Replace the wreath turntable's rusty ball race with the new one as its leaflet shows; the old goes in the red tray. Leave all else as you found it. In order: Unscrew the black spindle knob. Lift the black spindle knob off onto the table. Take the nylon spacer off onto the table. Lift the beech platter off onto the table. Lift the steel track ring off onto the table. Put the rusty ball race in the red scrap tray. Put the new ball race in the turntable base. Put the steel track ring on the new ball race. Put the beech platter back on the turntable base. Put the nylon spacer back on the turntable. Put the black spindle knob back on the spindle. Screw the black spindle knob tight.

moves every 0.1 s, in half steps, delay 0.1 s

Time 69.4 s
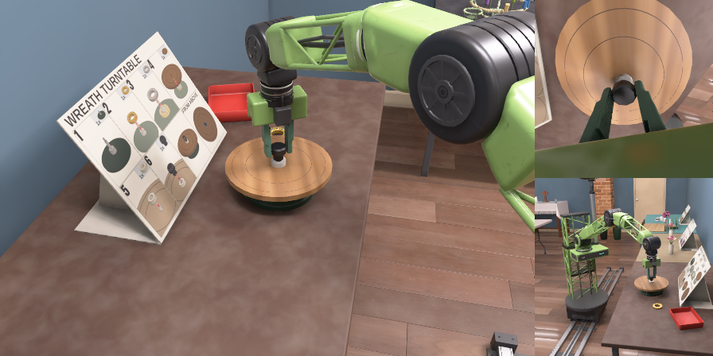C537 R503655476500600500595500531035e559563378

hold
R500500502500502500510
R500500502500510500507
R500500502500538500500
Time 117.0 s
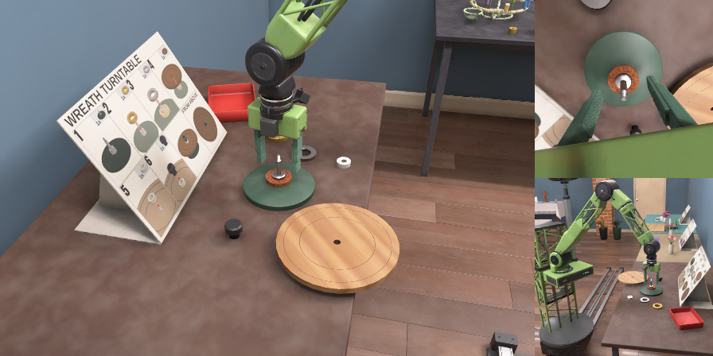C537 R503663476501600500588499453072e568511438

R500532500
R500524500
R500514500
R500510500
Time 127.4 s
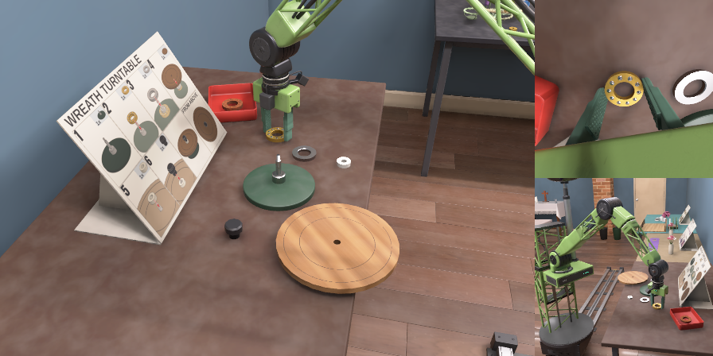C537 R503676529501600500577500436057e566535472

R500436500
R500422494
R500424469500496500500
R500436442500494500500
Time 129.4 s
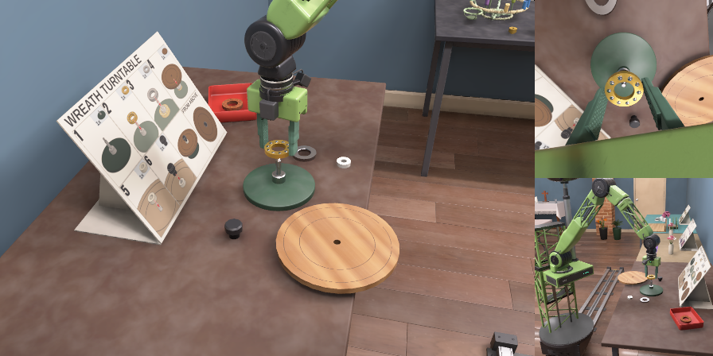C537 R503652476500600500588500453057e573506435

R500552502
R500554500
R500546500
R500536500
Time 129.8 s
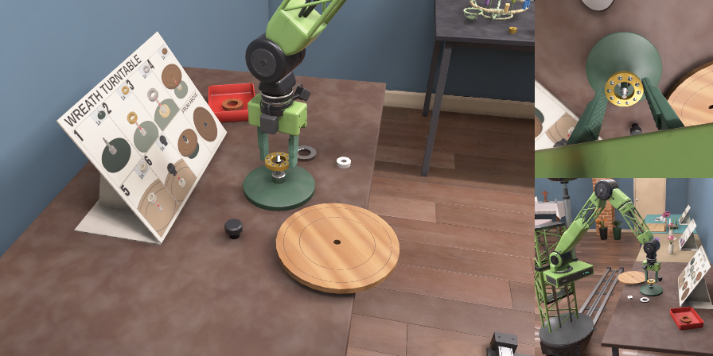C537 R503661476500600500588500453057e568511438

R500528500
R500526500
R500522498
R500518500
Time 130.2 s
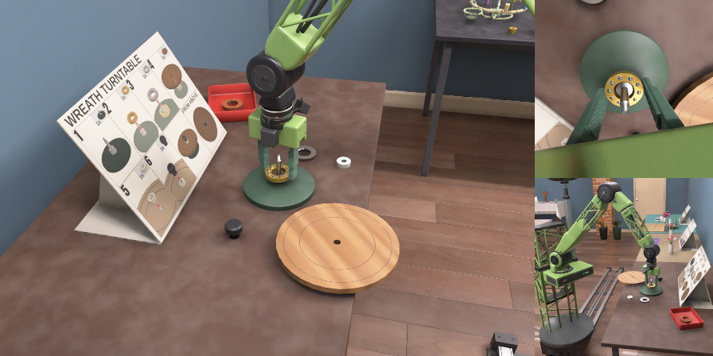C537 R503668476500600500588500453057e565514440

R500510500
hold
hold
R500500500500500500511
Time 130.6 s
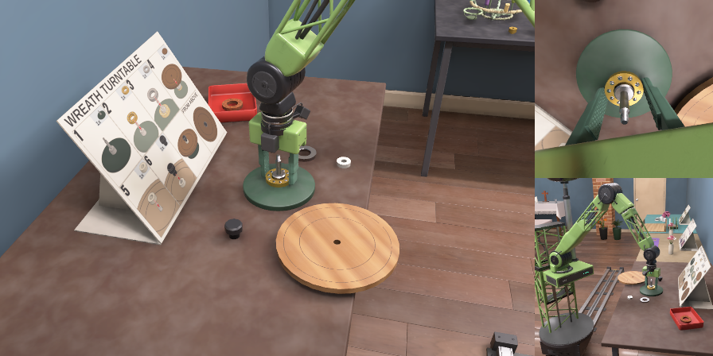C537 R503671476500600500588500453057e563516440

hold
hold
hold
hold
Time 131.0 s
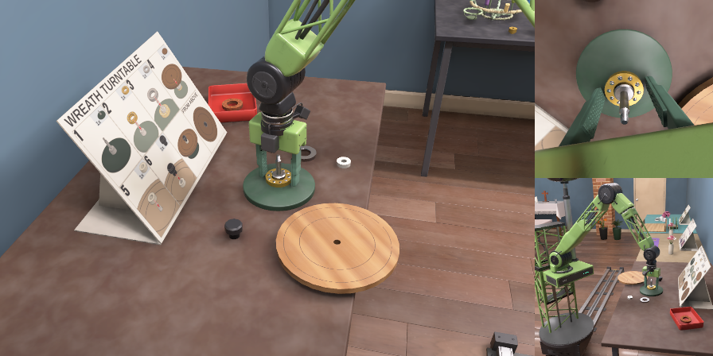C537 R503671476500600500588500453068e563516440

hold
R500482500
R500460500
R503432505
R507426514500502500500
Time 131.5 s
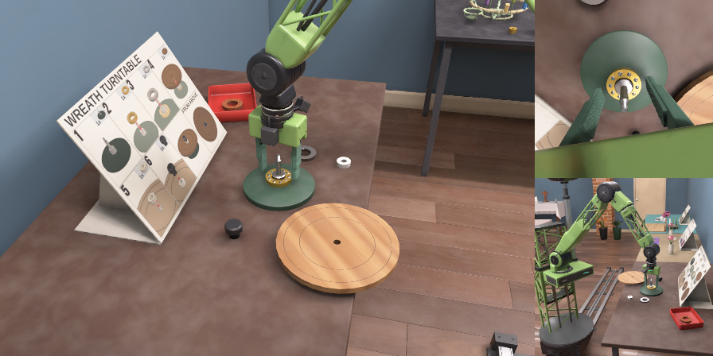C537 R503665476500600500588500453068e565513439

R522454543500508500500
R537496575500512500500
R543530591500514500500
R542540587500514500500
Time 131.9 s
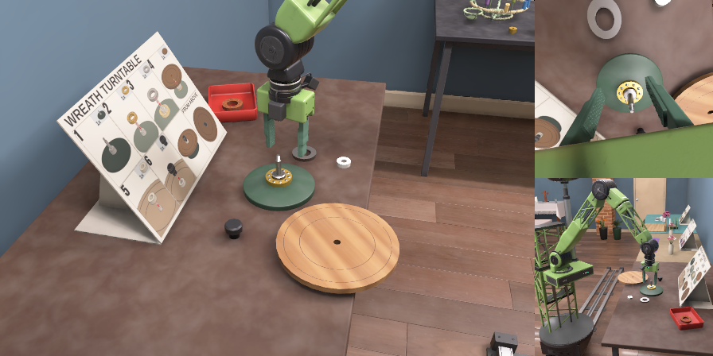C537 R508658487500600500585500448068e573509442

R539544582500514498500
R538544578500514498500
R530532559500510500500
R519524540500506500500
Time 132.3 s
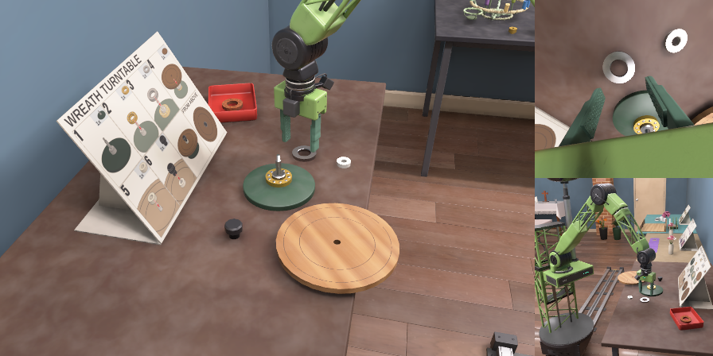C537 R517667504501600500579499439068e574515455

R510510519
hold
R500500500
hold
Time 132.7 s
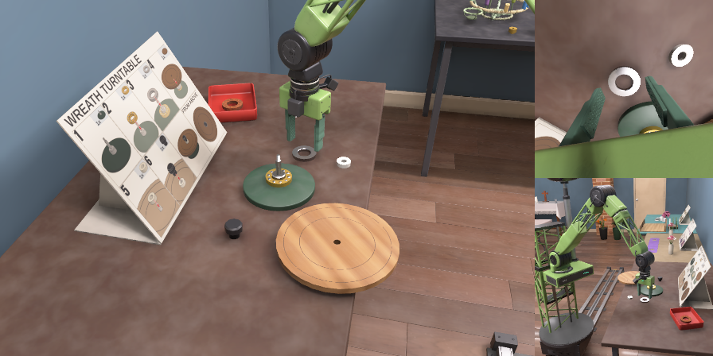C537 R518669508501600500578499438068e575518460

R498502500
R499514498
R500528498
R500532498
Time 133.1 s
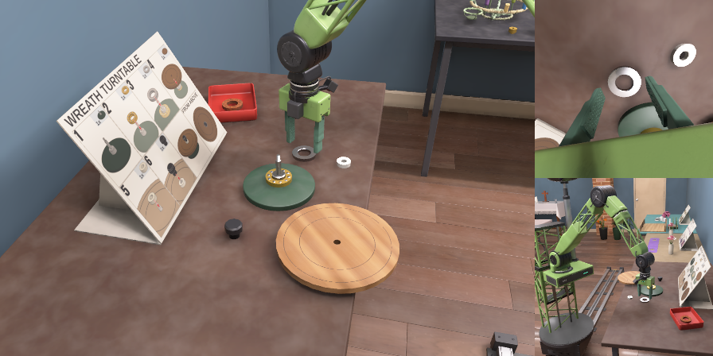C537 R518671508501600500578499438068e574518460

R500524498
R500516500
R500510500
hold
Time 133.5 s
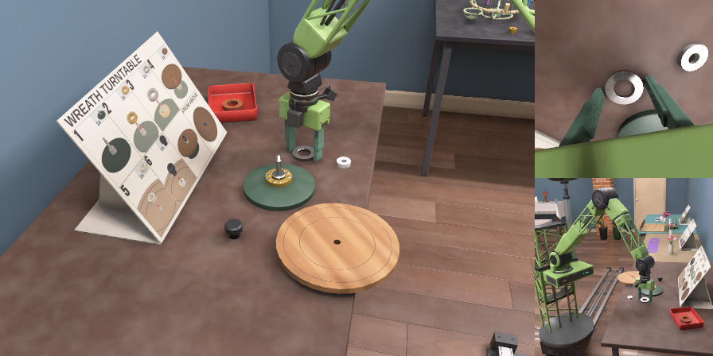C537 R518676508501600500578499438068e572521462

hold
R500500500500500500460
R500500500500500500460
R500502500500500500460
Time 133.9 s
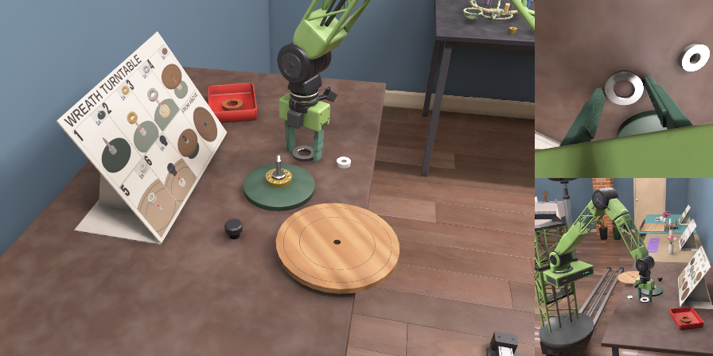C537 R518676508501600500578499438062e572521462

R500500500500500500460
R500500500500500500490
R500500500500500500490
R500500500500500500490
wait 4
R500480500
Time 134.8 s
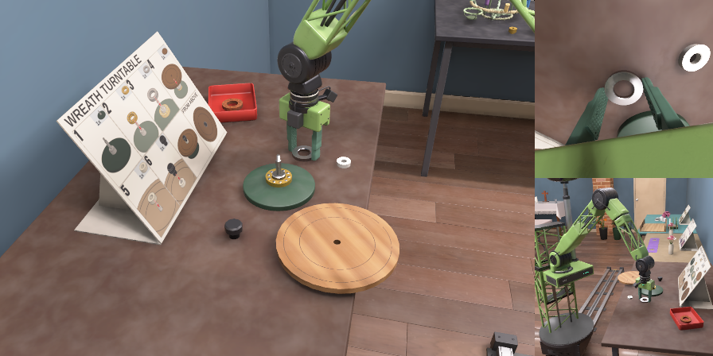C537 R518676508501600500578500438057e572521462

R500456500
R500428500
R497412495
R486414474500496500500
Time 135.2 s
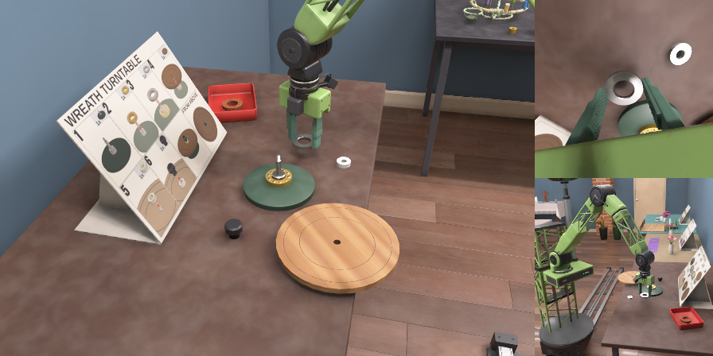C537 R518666508501600500578500438057e575517459

R475428446500490500500
R462456422500486500500
R455478408500486500500
R452492403500486500500
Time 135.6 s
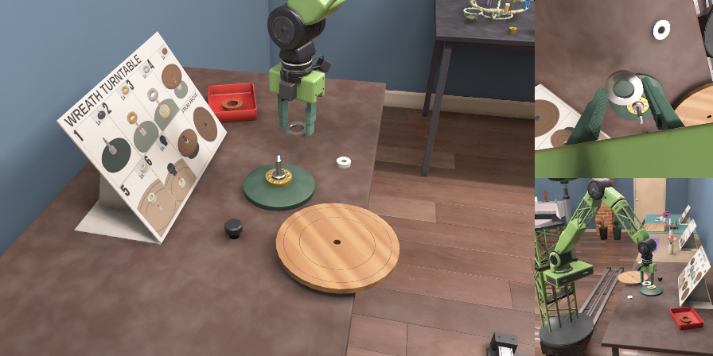C537 R512652495500600501583500444057e578508448

R455498410500486500500
R466498430498488500500
R477500453498492500500
R487500476
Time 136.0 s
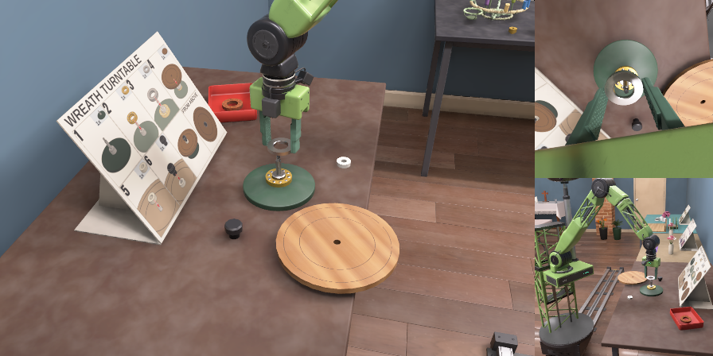C537 R503652478501600500588499452057e573506437

hold
hold
hold
R500514498
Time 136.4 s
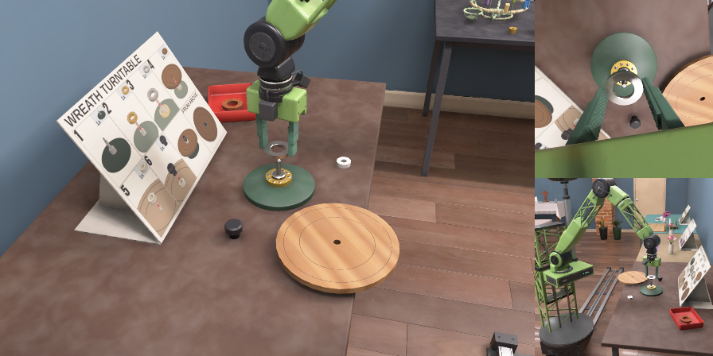C537 R502652476501600500588499453057e572506435

R500532498
R500550500
R500554500
R500546500
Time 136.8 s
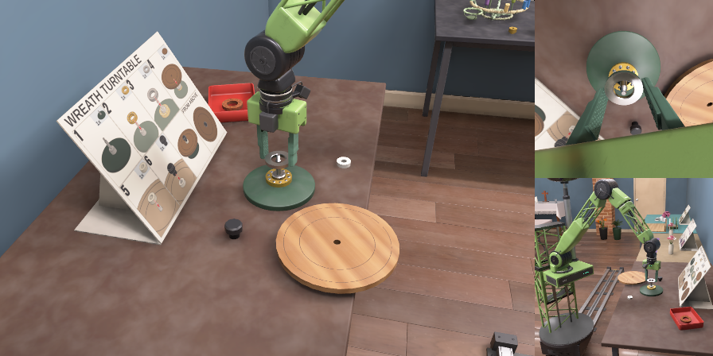C537 R503660476501600500588499453057e569509437

R500534500
R500524500
R500518500
R500510500
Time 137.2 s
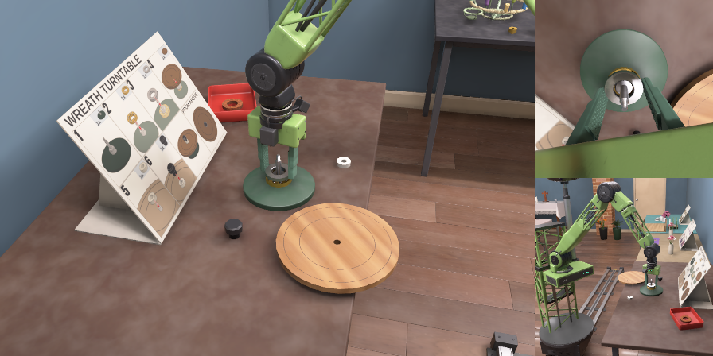C537 R502667476501600500588499453057e565513439

hold
hold
R500500500500498500510
hold
R500500500500500500500
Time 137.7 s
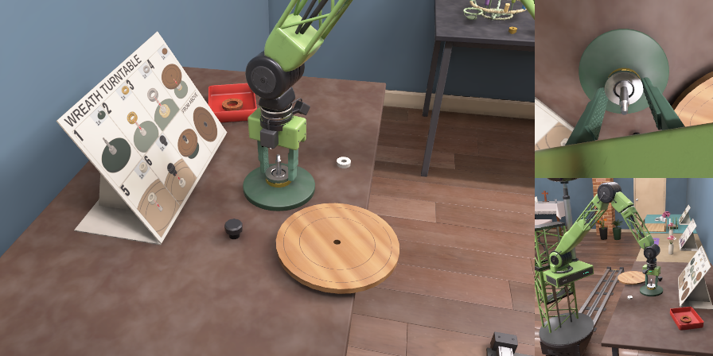C537 R502668476501600500588500453057e565514439

hold
hold
hold
R500480500
R502458500
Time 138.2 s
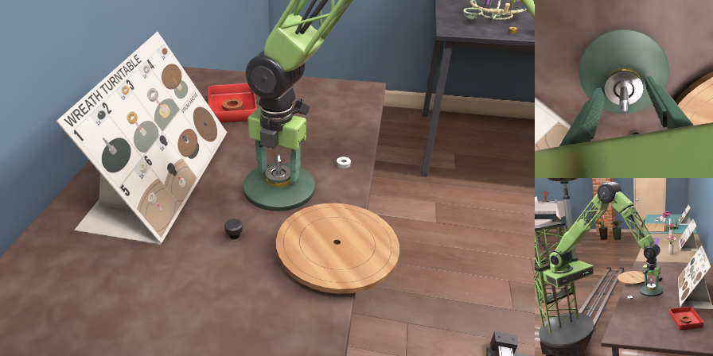C537 R502668476501600500588500453067e565514439

R505436503505498505500
R510430511510496509469
R521446522515492514500
R531472533522490520500
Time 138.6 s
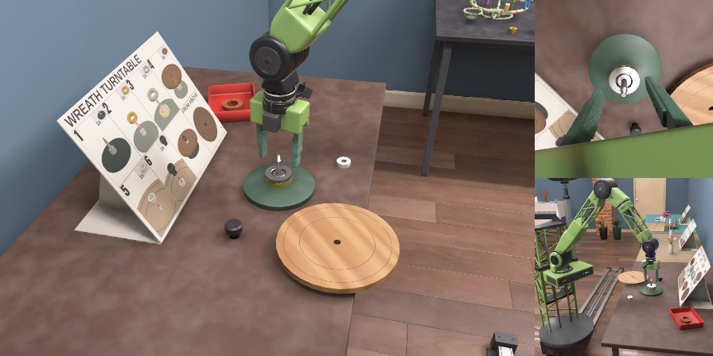C537 R503656477497600504589504454065e572507436

R542490539523490524500
R544494538520492526500
R537500534516498525500
R530504526511502521500
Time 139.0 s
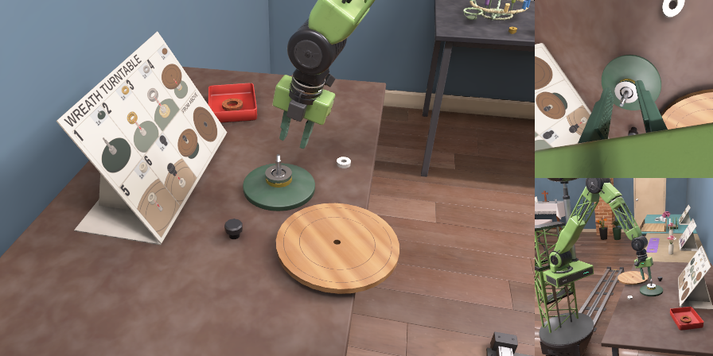C537 R511652484480596518589525463036e583499435

R527504523510502519500
R526504521506502516500
R517504513505502514500
R513502514504502509500
